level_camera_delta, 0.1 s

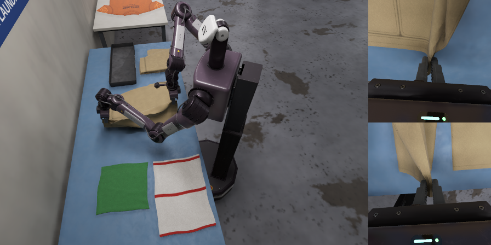R -66 949 881, 0 100 1, -18 -1 98, 11. L -478 1014 787, -22 98 -4, 18 0 -98, 7. Base. Camera 1105, 0 80 60, 100 0 0

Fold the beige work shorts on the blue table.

R499501505499500500495 L499501505499500500499 B525457499
